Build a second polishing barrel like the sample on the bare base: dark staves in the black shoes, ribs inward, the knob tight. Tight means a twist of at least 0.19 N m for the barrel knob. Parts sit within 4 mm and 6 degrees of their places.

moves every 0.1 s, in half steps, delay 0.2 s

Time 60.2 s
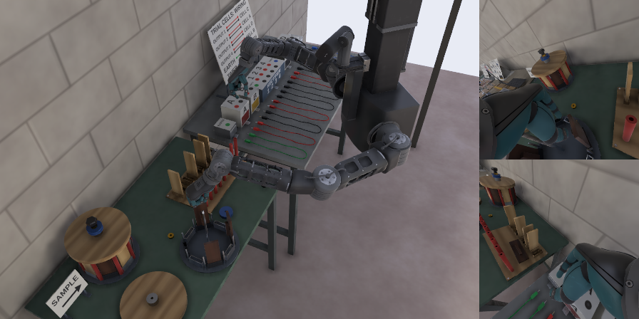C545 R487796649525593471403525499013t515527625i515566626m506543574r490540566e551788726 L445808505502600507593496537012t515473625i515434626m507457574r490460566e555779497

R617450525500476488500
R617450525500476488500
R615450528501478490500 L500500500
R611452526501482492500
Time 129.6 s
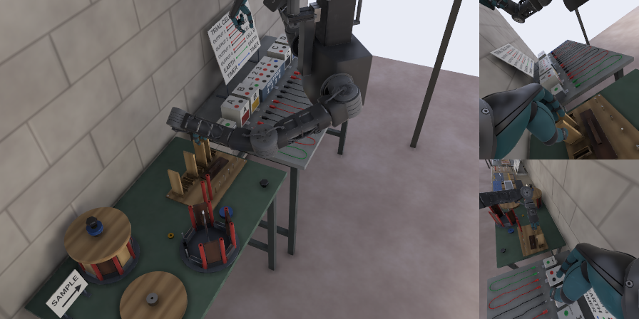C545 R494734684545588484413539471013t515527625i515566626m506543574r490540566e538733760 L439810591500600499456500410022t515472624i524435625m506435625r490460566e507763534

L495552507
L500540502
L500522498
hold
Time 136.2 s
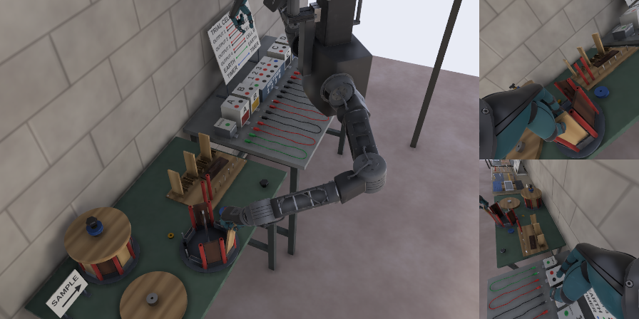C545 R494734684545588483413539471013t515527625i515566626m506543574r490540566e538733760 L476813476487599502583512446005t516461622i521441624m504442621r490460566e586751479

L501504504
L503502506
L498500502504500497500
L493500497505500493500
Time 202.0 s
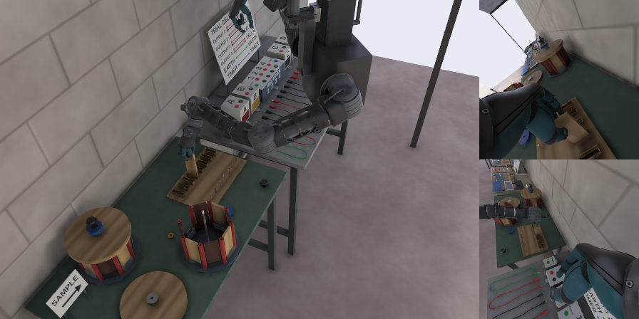C545 R494734684545588483413539471013t515527625i515566626m506543574r490540566e538733760 L426821579500600499546501589021t515471624i523435625m506435625r490459566e506768541

Lt502488497i500505499m499505498
Lt502490497i500505498m500505497
Lt501489496i500505498
Lm500505498
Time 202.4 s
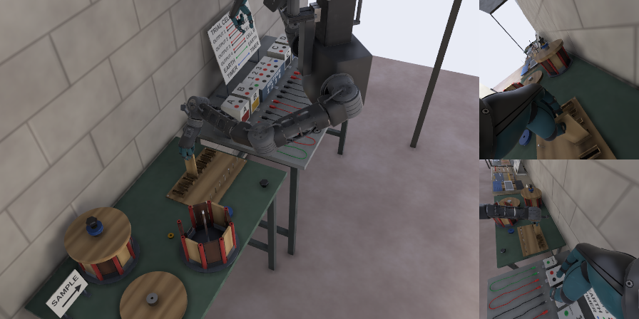C545 R494734684545588483413539471013t515527625i515566626m506543574r490540566e538733760 L426821579500600499546501589006t516461623i522440625m504440623r490459566e506768541

Lm500505498
Li499505499
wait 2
L500474498
L500448498
L499426490500502500500
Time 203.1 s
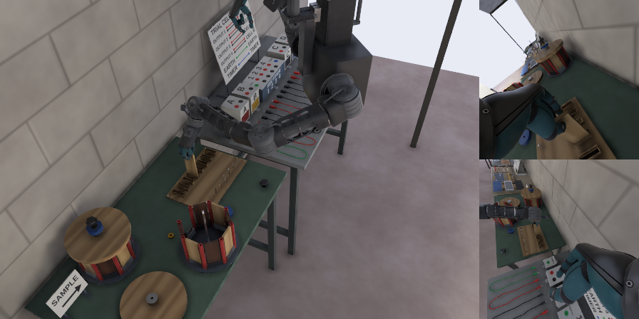C545 R494734684545588483413539471013t515527625i515566626m506543574r490540566e538733760 L426821579500600499546501589005t516460622i522440625m504441622r490459566e506768541

L501424478500508500500
L502428445500522500500
L503440413500536498500e534470398
L504448390500550498500e551468377
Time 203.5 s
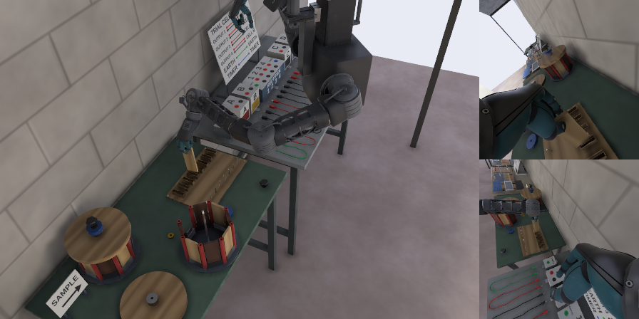C545 R494734684545588483413539471013t515527625i515566626m506543574r490540566e538733760 L426810578500600499547501588004t517460622i522440625m504441622r490459566e506763538

L506452386500562500500e565470375
L506456390500568500500
L507458394502568500500
L505460398502568500500
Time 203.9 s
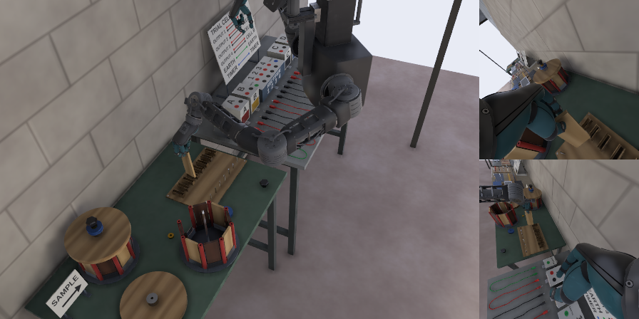C545 R494734684545588483413539471013t515527625i515566626m506543574r490540566e538733760 L427797557500600499574501568004t517460622i522440625m504441622r490459566e515757515

L503460398500568500500
L504460400500568500500
L503458398500568500500
L505458392500568500500e542480470
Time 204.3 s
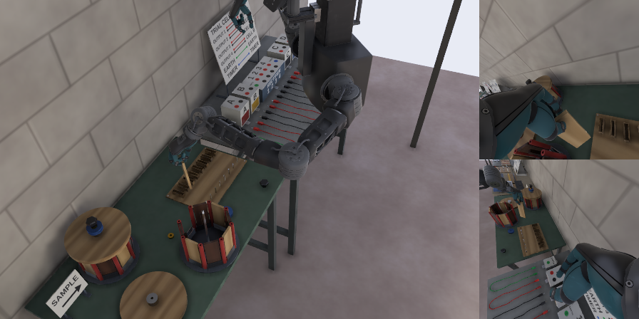C545 R494734684545588483413539471013t515527625i515566626m506543574r490540566e538733760 L429789536500600499597500525004t517460622i522440625m504441622r490459566e530754498

L504456386500568502500
L504460388500560502500
L504472400500548500500
L503496427500532500500
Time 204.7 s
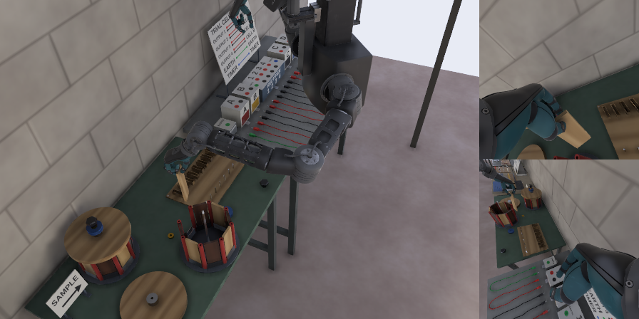C545 R494734684545588483413539471013t515527625i515566626m506543574r490540566e538733760 L430780515500600499598499478004t517460622i522440625m504441622r490459566e538751491

L503516453500520500500
L503528477
L501522494
L500514500498500500500
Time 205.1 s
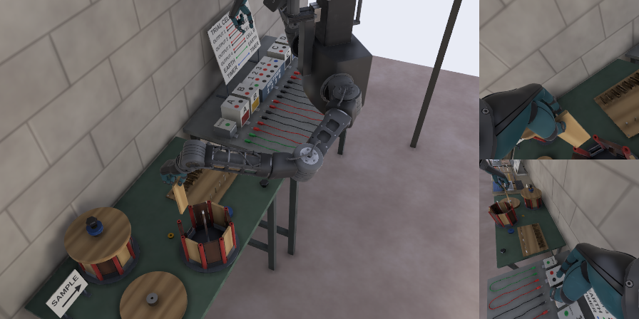C545 R494734684545588483413539471013t515527625i515566626m506543574r490540566e538733760 L430778499500600500589500454004t517460622i522440625m504441622r490459566e537750492

hold
L500502500
hold
hold
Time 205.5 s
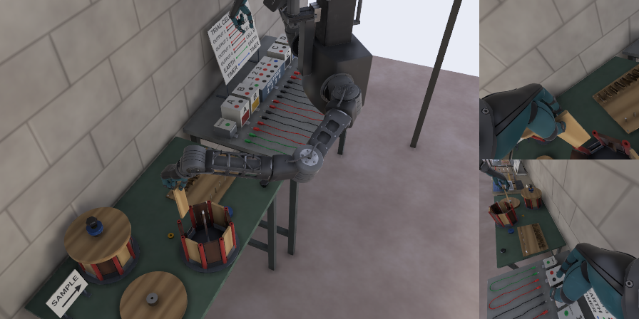C545 R494734684545588483413539471013t515527625i515566626m506543574r490540566e538733760 L431781498500600499588500453004t517460622i522440625m504441622r490459566e537751492

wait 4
L500502500505508503500
L502506498509514505500
L501514496509514505500
L502520498505510503500
L498532502500504500500
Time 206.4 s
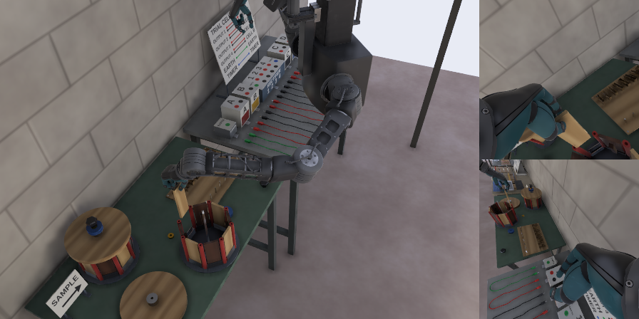C545 R494734684545588483413539471013t515527625i515566626m506543574r490540566e538733760 L431782498499600501587502450004t517460622i522440625m504441622r490459566e537752493

L495548507495500497500
L490570512491500493500
L486588516486500490500e482518517
L484594518484500490500e479518519
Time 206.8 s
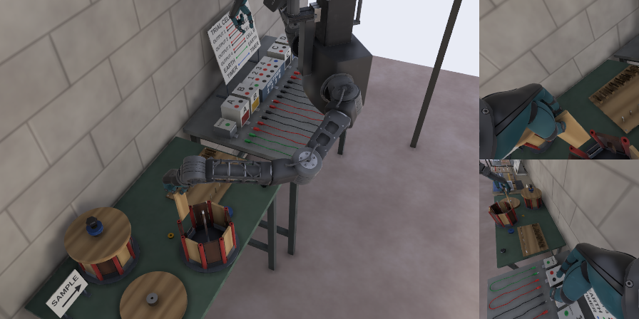C545 R494734684545588483413539471013t515527625i515566626m506543574r490540566e538733760 L430788498498600503584503446004t517460622i522440625m504441622r490459566e537755493

L486586518487500492500e479518519
L490566514489500494500
L493544509493500495500
L498522502
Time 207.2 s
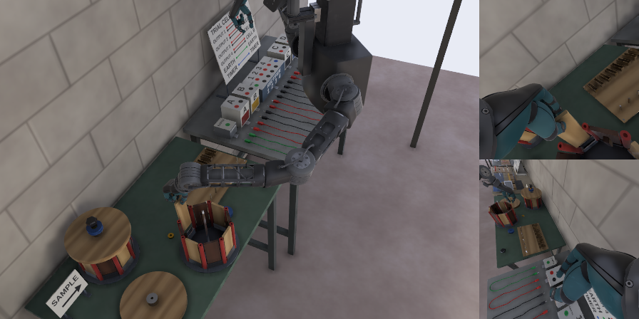C545 R494734684545588483413539471013t515527625i515566626m506543574r490540566e538733760 L428806501505600494584493446004t517460622i522440625m504441622r490459566e532759497

L500514500
L500510500
L500512500
L500510500
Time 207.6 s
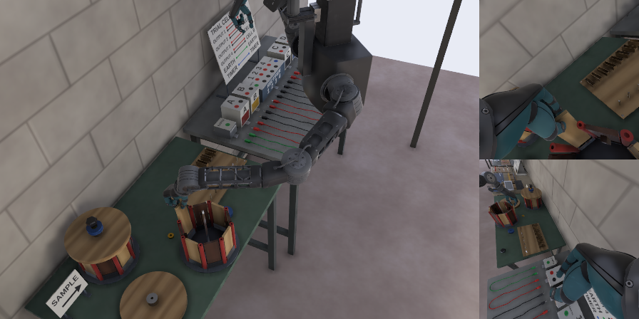C545 R494734684545588483413539471013t515527625i515566626m506543574r490540566e538733760 L427813502507599491583489446004t517460622i522440625m504441622r490459566e531761499

L500508500
L501504504
L503502506
L504500501504500499500
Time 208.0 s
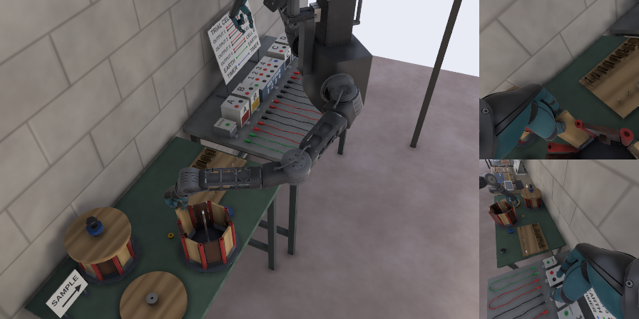C545 R494734684545588483413539471013t515527625i515566626m506543574r490540566e538733760 L427815502507599491583489446004t517460622i522440625m504441622r490459566e531762499

L503502492508500501500
L505504481515500504500
L509510477517500508500
L517516475516500512500
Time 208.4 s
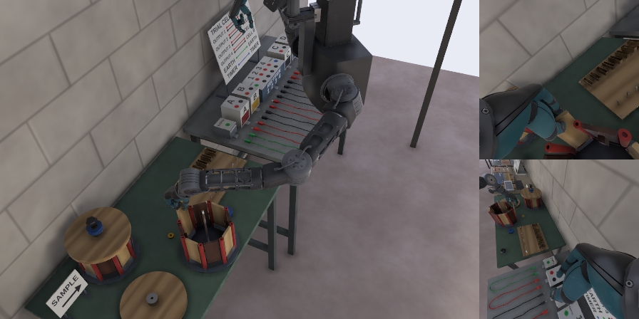C545 R494734684545588483413539471013t515527625i515566626m506543574r490540566e538733760 L428815502507600494583491446004t517460622i522440625m504441622r490459566e531762499

L519522481512500514500
L514526488506500511500
L505524495
L498514500500500502500
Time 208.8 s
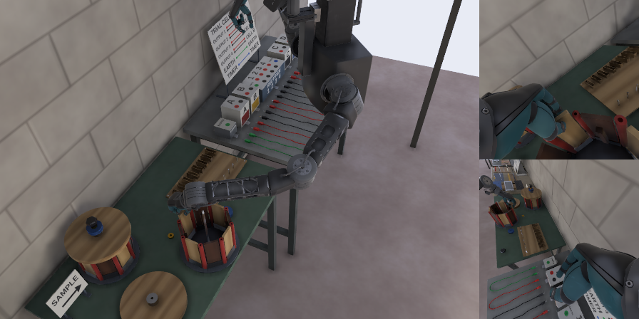C545 R494734684545588483413539471013t515527625i515566626m506543574r490540566e538733760 L430818498500600504583503445004t517460622i522440625m504441622r490459566e536766497

hold
hold
L502500500
Lt500493498i500504499m500503499
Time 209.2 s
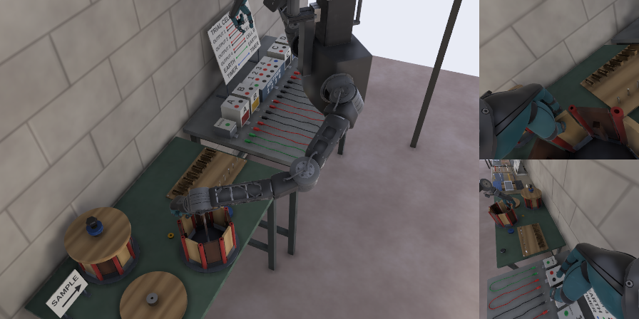C545 R494734684545588483413539471013t515527625i515566626m506543574r490540566e538733760 L431821498497600505583505445004t517460622i522440625m504441622r490459566e538768496

Lt500498499i500501499m500501499
L500496500t500501500i500499500m500499500
L500474500t500503500i500497500m500497500
L502446502
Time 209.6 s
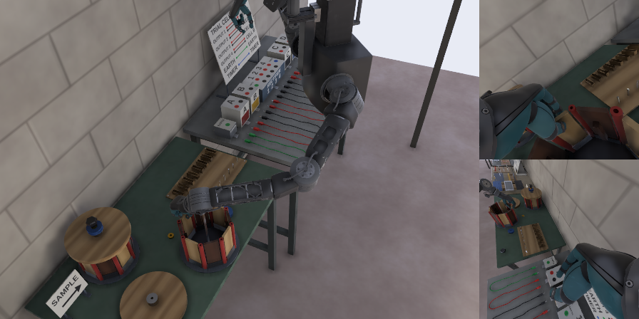C545 R494734684545588483413539471013t515527625i515566626m506543574r490540566e538733760 L431821497497600505583505445005t517460622i522440625m504441622r490459566e538768496

L516430516499506494500
L533432530500512488500t500505501i500499500m501500501e512466482
L542442540500516484500t499506501i501498500m501499502
L542452538500514484500t499507501m502498502
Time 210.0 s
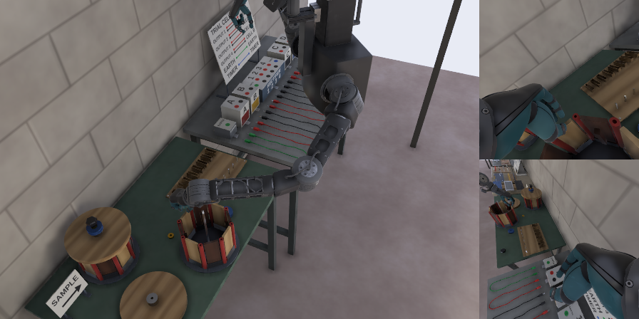C545 R494734684545588483413539471013t515527625i515566626m506543574r490540566e538733760 L433811499500600505582503443011t516463622i522437625m504438622r490459566e539765494

L528474526501510490500t499505501m501497501
Lm501498501
hold
L498500500i501500500
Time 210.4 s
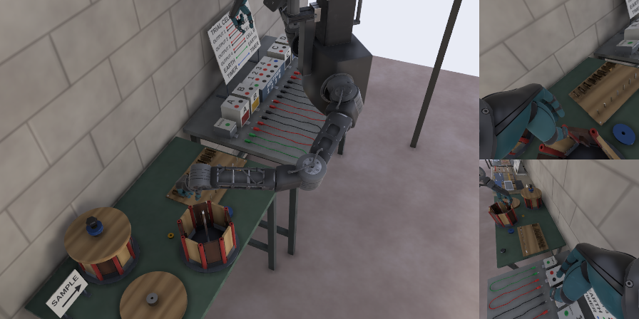C545 R494734684545588483413539471013t515527625i515566626m506543574r490540566e539733760 L440803506508600504577496436020t515471624i523435625m506436624r490459566e541760492

hold
hold
B500500497
B500500488
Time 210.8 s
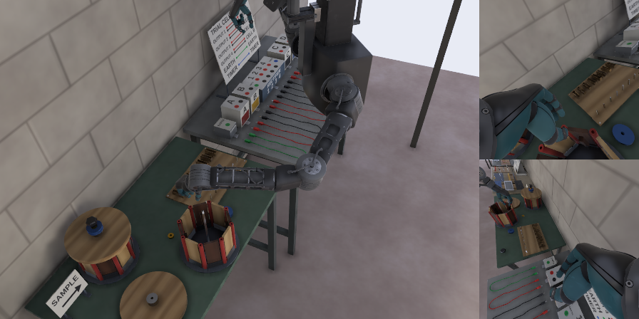C545 R494734684545588483413539471013t515527625i515566626m506543574r490540566e539733760 L440803506508600505577496436022t515472624i524435625m506435625r490459566e541760492

B500500474
L500500502 B500500459
B500500446
B500500436
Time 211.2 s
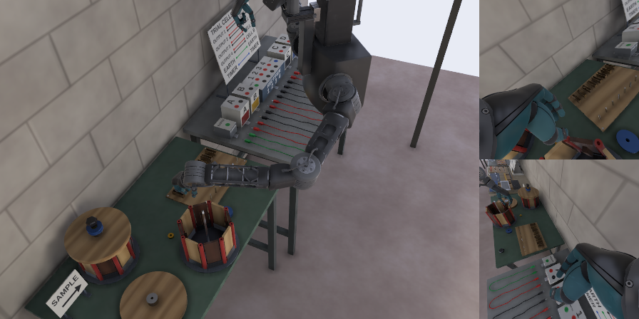C545 R497734688544588481411539475013t515527625i515566626m506543574r490540566e543733762 L435803512509600504574496433022t515472624i524435625m506435625r490459566e537760493

B500500428
B500500423
B500500420
B500500421
